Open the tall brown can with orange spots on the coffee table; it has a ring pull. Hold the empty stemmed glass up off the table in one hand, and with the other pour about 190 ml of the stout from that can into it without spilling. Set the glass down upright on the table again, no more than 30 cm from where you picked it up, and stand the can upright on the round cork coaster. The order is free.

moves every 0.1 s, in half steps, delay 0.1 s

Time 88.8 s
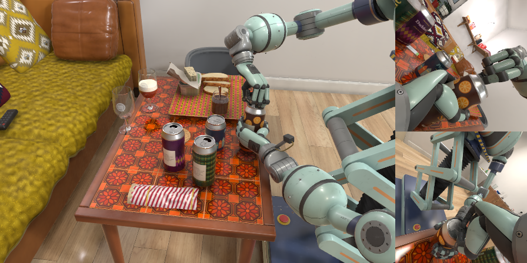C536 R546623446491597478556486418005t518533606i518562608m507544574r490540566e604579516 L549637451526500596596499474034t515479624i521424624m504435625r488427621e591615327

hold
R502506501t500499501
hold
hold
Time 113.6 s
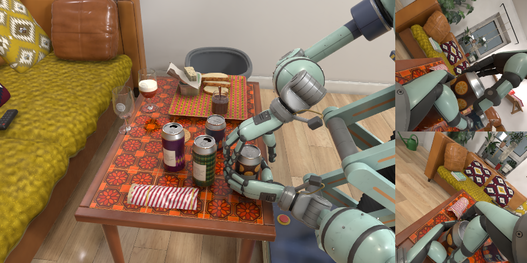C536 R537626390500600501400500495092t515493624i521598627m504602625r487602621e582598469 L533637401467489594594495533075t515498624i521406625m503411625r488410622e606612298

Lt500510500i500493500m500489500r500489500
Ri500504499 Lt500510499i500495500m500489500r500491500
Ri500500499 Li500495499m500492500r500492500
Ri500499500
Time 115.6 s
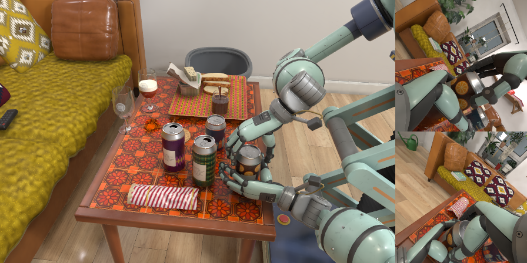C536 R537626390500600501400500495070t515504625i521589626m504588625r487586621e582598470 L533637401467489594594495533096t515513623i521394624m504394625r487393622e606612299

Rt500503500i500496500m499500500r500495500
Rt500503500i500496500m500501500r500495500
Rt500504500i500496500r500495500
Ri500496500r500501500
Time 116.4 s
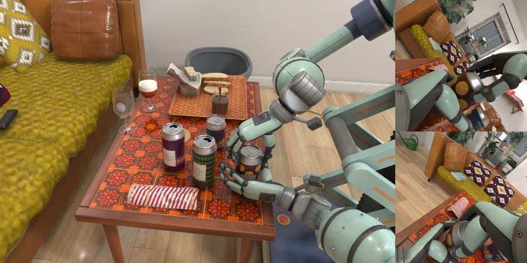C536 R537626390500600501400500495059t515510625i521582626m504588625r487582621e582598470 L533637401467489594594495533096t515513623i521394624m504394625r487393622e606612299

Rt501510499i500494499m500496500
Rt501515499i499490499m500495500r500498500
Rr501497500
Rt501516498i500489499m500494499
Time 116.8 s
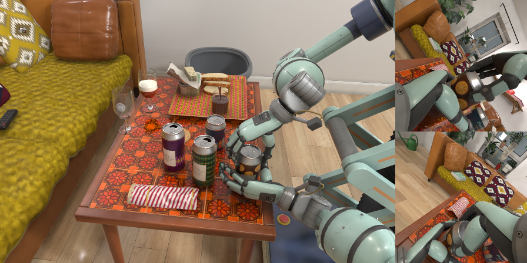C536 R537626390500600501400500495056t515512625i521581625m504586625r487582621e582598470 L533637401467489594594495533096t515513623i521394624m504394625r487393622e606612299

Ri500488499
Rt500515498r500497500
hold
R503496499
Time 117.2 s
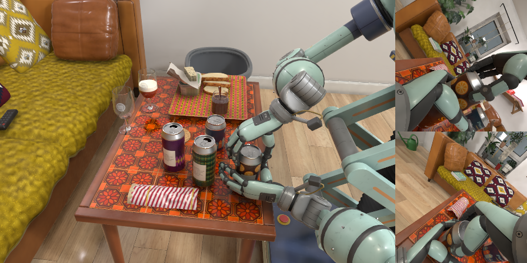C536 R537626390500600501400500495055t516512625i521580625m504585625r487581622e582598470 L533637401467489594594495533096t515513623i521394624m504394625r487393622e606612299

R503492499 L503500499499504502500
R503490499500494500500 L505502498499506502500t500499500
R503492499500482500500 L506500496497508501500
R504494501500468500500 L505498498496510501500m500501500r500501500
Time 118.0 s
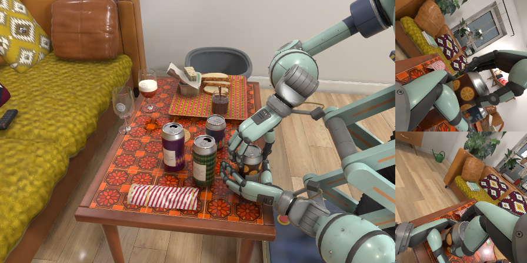C536 R538626390500600501410500456055t516512625i521580625m504585625r487581622e582593480 L535638400480492598598498520096t515511623i521398625m504395625r487394622e601608294

R507494505498438499500 L506498496493512502500
R506492506501436498500 L505498498494512500500t500499501i500497499m500501500
R504492506501432498500 L505496498496514501500
R504496506500430500500 L505498498495514502500m500501500
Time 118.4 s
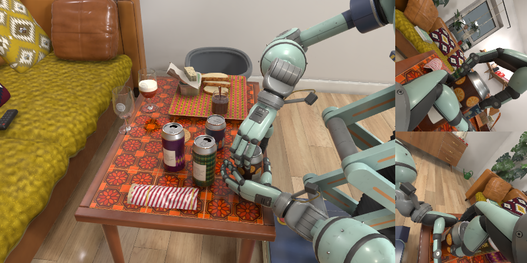C536 R539625391500600501436500423055t516512625i521580625m504585625r487581622e581587487 L536638400488496599599499512096t515511623i521399626m504395625r488395622e599605292

R504496506498430499500 L503498497495512502500
R504496508499430497500 L504498499496510501500
R502494507501430498500 L503496499498506499500
R502494505500430500500 L504498499500504500500
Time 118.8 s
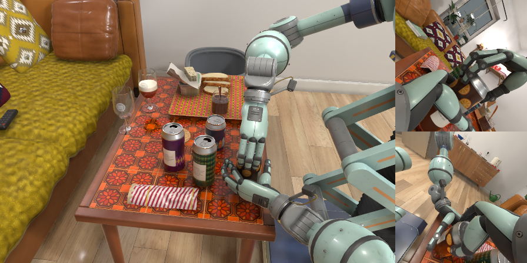C536 R540625393500600500484500401055t516512625i521580625m504585625r487581622e577579491 L536638400497499600600500503096t515510624i521399626m504396625r488395622e595602289

R502494505500432500500
R502496507500436500500
R502496505500440500500
R501494504500446500500
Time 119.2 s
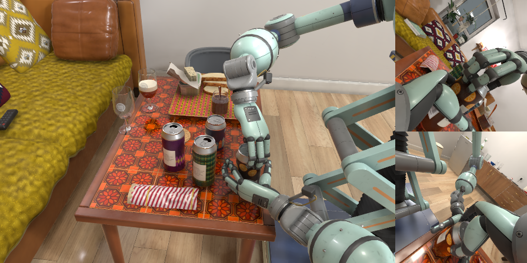C536 R539625394499600500533500406055t516512625i521580625m504585625r487581622e572575486 L537638399498499600600500502096t515510624i521399626m504396625r488395622e594601289

R499494504500450500500
R499496502500456500500
R501500503500464500500e482494460
R501502503500476500500
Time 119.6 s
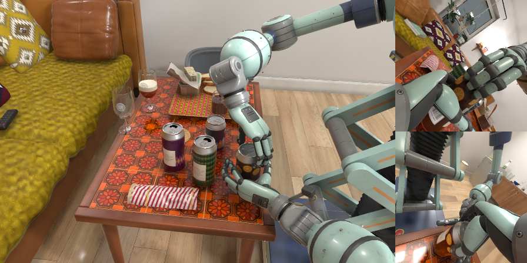C536 R539625395500600499564500423055t516512625i521580625m504585625r487581622e568574478 L537638400498499600600500502096t515510624i521399626m504396625r488395622e594601289

R502502501502490501500
hold
hold
hold
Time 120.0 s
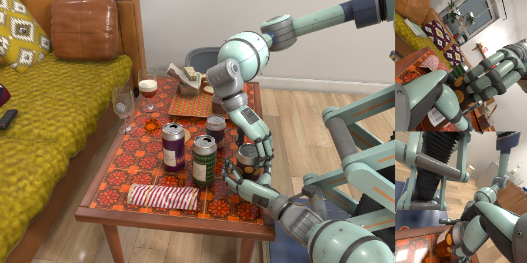C536 R539626395500600500570500428055t516512625i521580625m504585625r487581622e567573476 L537638400498499600600500502096t515510624i521399626m504396625r488395622e594601289

hold
R502500501
R502502501
hold
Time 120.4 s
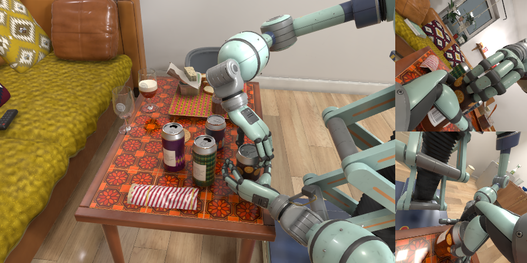C536 R539626395500600500570500428055t516512625i521580625m504585625r487581622e567573476 L537638400498499600600500502096t515510624i521399626m504396625r488395622e594601289

hold
R502496501
hold
hold
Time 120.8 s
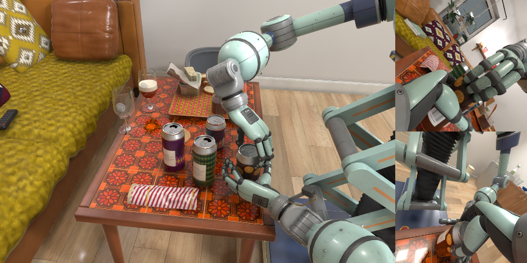C536 R539626395500600500570500428055t516512625i521580625m504585625r487581622e567573476 L537638400498499600600500502096t515510624i521399626m504396625r488395622e594601289

hold
R504496501
hold
hold
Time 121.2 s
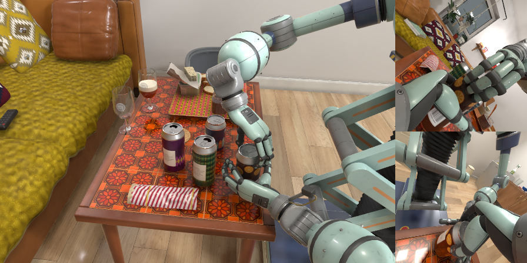C536 R539626395500600500570500428055t516512625i521580625m504585625r487581622e567573476 L537638400498499600600500502096t515510624i521399626m504396625r488395622e594601289

R503496499t500517498i498490499m501496500r501497499
R503498499t500512499i499493499m501497500r501498500
Rt500503500i500498500m500499500r500499500
Rt500499500i501500500m499500500r500501500
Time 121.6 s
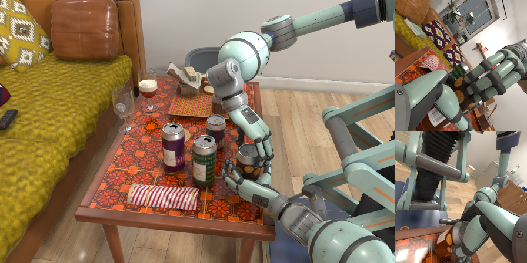C536 R539626395500600500570500428056t516511625i521580625m504585625r488581622e567573476 L537638400498499600600500502096t515510624i521399626m504396625r488395622e594601289

Ri500501500m500501500
Rt499500500i500501500m500501500r500502500
Rt500499500i500501500m500502500
Rt500497500i500503500m500504500r500504500
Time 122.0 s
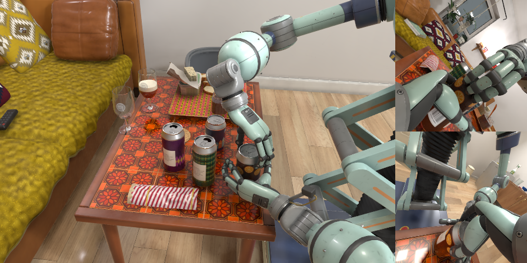C536 R539626395500600500570500428060t516509625i521582625m504586625r487582622e567573476 L537638400498499600600500502096t515510624i521399626m504396625r488395622e594601289

Rt500493500i500510500m500507500r500509500
Rt499491500i499514500m500509500r500511500
Rt499490500i499516499m500510500r500512500
Rt500490500m500511500r500511500
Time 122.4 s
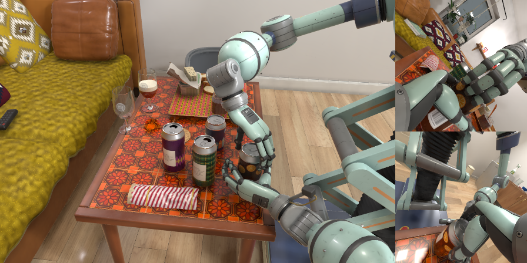C536 R539626395500600500570500428082t515500625i521597626m504596625r487594622e567573476 L537638400498499600600500502096t515510624i521399626m504396625r488395622e594601289

Rt500493500i500504500m500507500
Rm500503500
Rm500499500
hold
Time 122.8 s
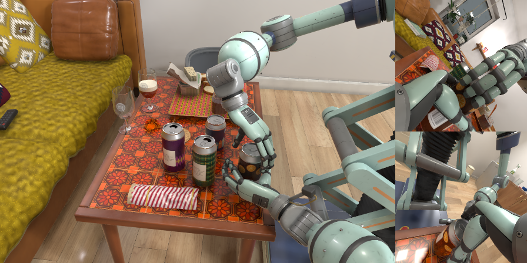C536 R539626395500600500570500428094t515493625i521602625m504603625r487601622e567573476 L537638400498499600600500502096t515510624i521399626m504396625r488395622e594601289

hold
R503494499
R503486499
R501472498500504500500
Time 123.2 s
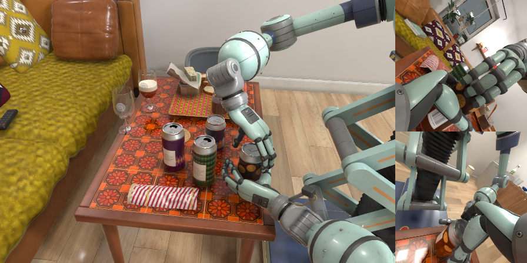C536 R539625395500600500570500428093t515493625i521601625m504602625r487601622e567573476 L537638400498499600600500502096t515510624i521399626m504396625r488395622e594601289

R500462500500510500500
R501462498500526500500
R501466498499544502500
R499478497499564502500
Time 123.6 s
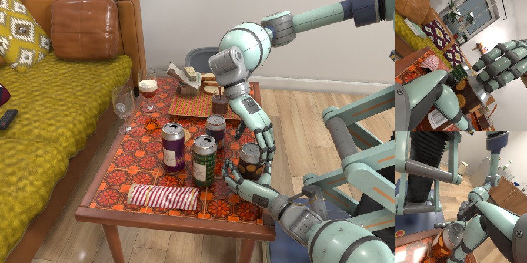C536 R538617395499600500554500416093t515493625i521601625m504602625r487601622e568571481 L537638400498499600600500502096t515510624i521399626m504396625r488395622e594601289

R499486496500580500500
R499490496500586500500
R499490496499586502500e526522528
R500490494499586502500e534556505
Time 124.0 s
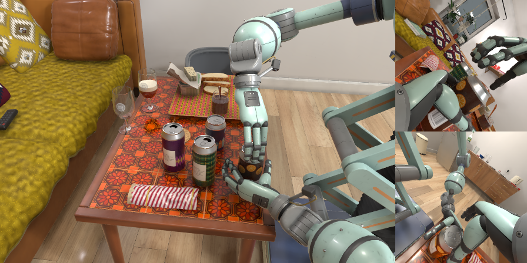C536 R537615394499600501504501400093t515493625i521601625m504602625r487601622e572571489 L537638400498499600600500502096t515510624i521399626m504396625r488395622e594601289

R498490493500586500500e532566488
R498492495500588500500e520552479
R498490495501590503500
R498490493501586503500
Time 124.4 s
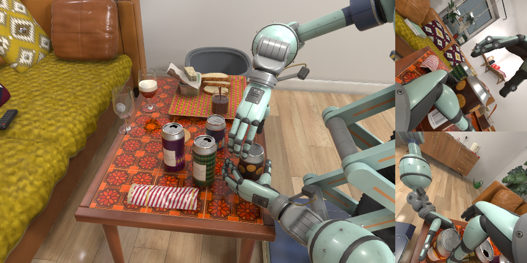C536 R536613393500600500435500424093t515493625i521601625m504602625r487601622e578584487 L537638400498499600600500502096t515510624i521399626m504396625r488395622e594601289

R498490493499578502500
R499494496500560500500
R501496496502542501500
R501496498502522501500
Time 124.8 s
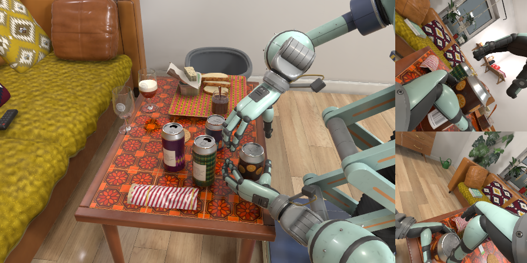C536 R536611392500600500409500458093t515493625i521601625m504602625r487601622e578588480 L537638400498499600600500502096t515510624i521399626m504396625r488395622e594601289

hold
R502500501
hold
hold
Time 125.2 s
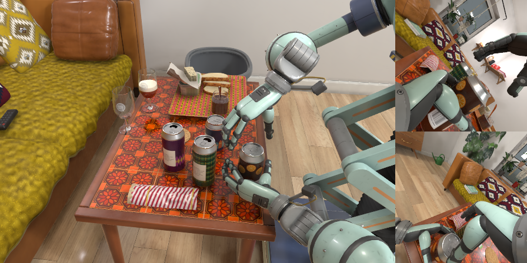C536 R536611392500600500407500464093t515493625i521601625m504602625r487601622e577589477 L537638400498499600600500502096t515510624i521399626m504396625r488395622e594601289

hold
Rm500499500
Rt500499500i499501500m500490500r500496500
Rt500497499i497503499m500465489r500474497
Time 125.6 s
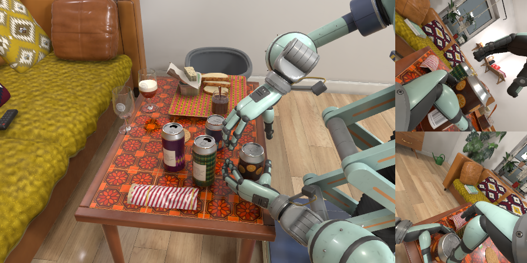C536 R536611392500600500407500464093t515492624i521602625m504599625r487600622e577589477 L537638400498499600600500502096t515510624i521399626m504396625r488395622e594601289

Rt500496499i495503499m501449467r502444474
Rt500496499i496503499m502456454r502448454
Ri497502499m502478462r504469453
Rm501494480
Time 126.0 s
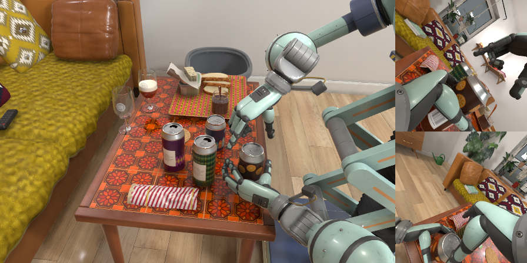C536 R536611392500600500407500464072t515488623i516605624m505546587r489543587e577589477 L537638400498499600600500502096t515510624i521399626m504396625r488395622e594601289

hold
Rr500500495
R502498501500502500500t500502501i500497501r500501496 Lt500499500i500498499m500501500r500501500
R502502501t500506502i500494502 L503498503
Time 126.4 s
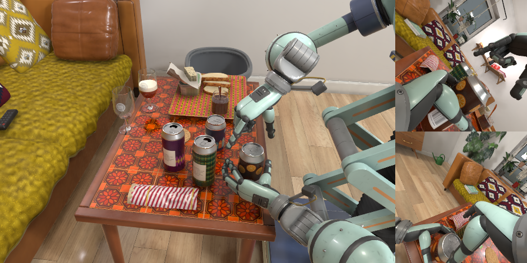C536 R536611392500600500407500464071t515488623i515606624m506544575r490540568e577589477 L537638400498499600600500502096t515510624i521399626m504396625r488395622e594601289

R504504501500504500500t500509501i500491501 L507498505t500498500i500499499m500502500r500501500
R505506504t500511501i500490501 L510498508r500502500
R502506505500504500500t500510499i500490498 L510498508m500502500
R502506505500504500500t500509496i500490493 L509498505t500500501i501497499
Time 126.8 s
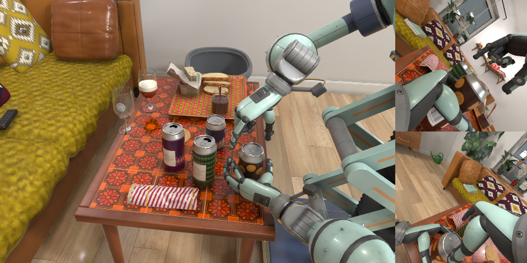C536 R536613393500600500406500466055t515499625i515594626m506544575r490540566e578590477 L538638401498499600600500502093t515508624i520402627m504398625r488397622e595602289

R503504503t500510490i500492492 L507498505
Rt500505493i500496492 Li501496498
Rt500502495i500498495 L504498501i500495498
Rt500501499i500499500 Li500494497
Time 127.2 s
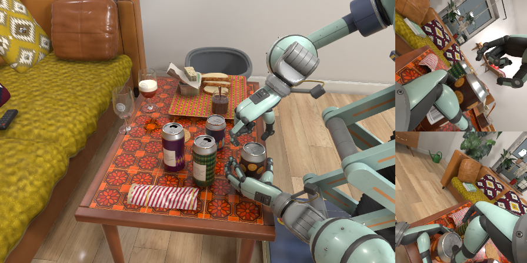C536 R536614393500600500405500468039t516510617i515584616m506544575r490540566e579590478 L539638401498499600600500502093t515508624i521402627m504399625r488398622e595602290

Rt500506498i500495500m500500498r500500498 Li500493497
Rt499501497i500500499m500500499r500499500 Lt500497500i500493498m500503500r500502500
Lt500495500i500495498m500505500r500504500
Rm500500501r500500501 Lt500495500i500498499m500505500
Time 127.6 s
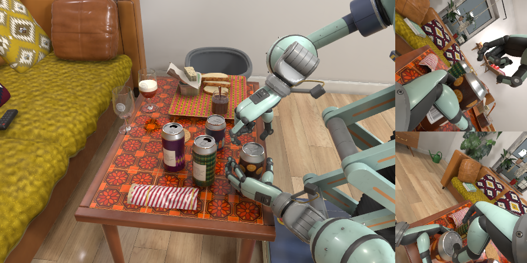C536 R536613393500600500405500467036t515512614i515582615m506544573r490540566e579590478 L539638401498499600600500502091t515505624i521396625m504401625r488400622e595602290

Lt500495500m500505500r500504500
Lt500495500m500505500r500504500
Lt500495500m500505500r500504500
Lt500495500m500505500r500504500
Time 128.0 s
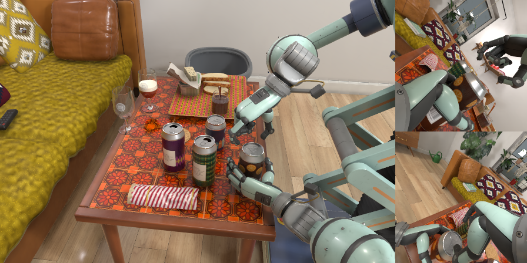C536 R536613393500600500405500467037t515511613i515583615m506544574r490540566e579590478 L539638401498499600600500502083t515499624i521396625m504407625r488404622e595602290

Lt500495500m500505500r500504500
Lt500495500m500505500r500504500
Lt500496500m500505500r500504500
Lt500496500m500505500r500504500
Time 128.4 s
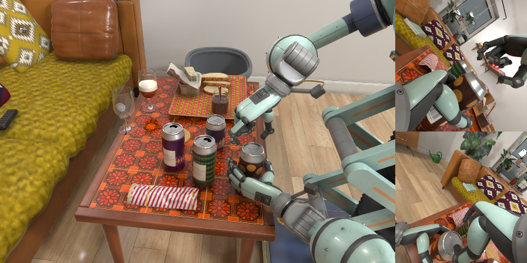C536 R536613393500600500405500467037t515511613i515583615m506544574r490540566e579590478 L539638401498499600600500502074t515493624i521396625m504413625r488409622e595602290

Lt500496500m500505500r500504500
Lt500496500m500505500r500504500
Lt500496500m500505500r500504500
Lt500497500m500505500r500504500
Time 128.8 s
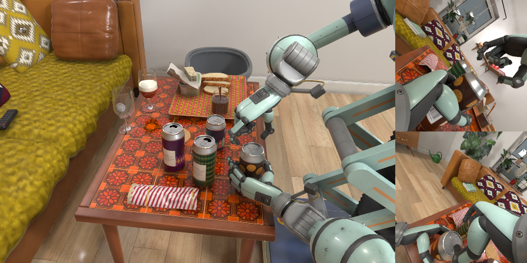C536 R536613393500600500405500467037t515511613i515583615m506544574r490540566e579590478 L539638401498499600600500502065t515488624i521396625m504420625r488415622e595602290

Lt500497500m500505500r500505500
Lt500497500m500505500r500505500
Lt500497500m500501500r500505500
Lt500497500m500499500r500505500
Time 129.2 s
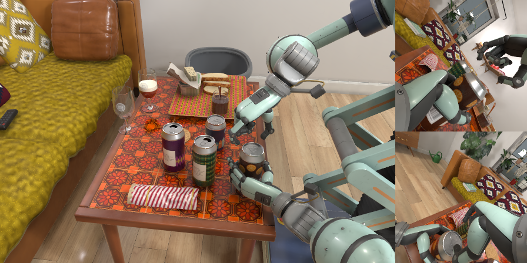C536 R536613393500600500405500467037t515511613i515583615m506544574r490540566e579590478 L539638401498499600600500502060t515485624i521396625m504424625r488420622e595602290

Lt500497500r500505500
Lt500497500r500500499
Li500506502m500502500r500494500
Lt500491498i500509502m500504499
